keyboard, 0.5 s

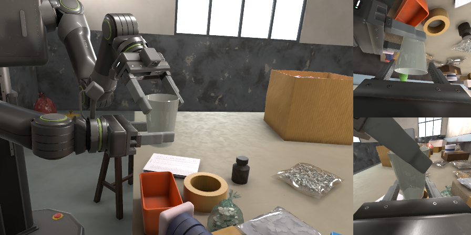R -23 183 500, 89 7 45, 45 0 -89, 59. L -22 121 498, 52 71 -48, 68 0 73, 82. Camera 365, 2 29 96, 100 -5 0

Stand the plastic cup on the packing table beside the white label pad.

R> x1 L> d5 f21 s5 x6
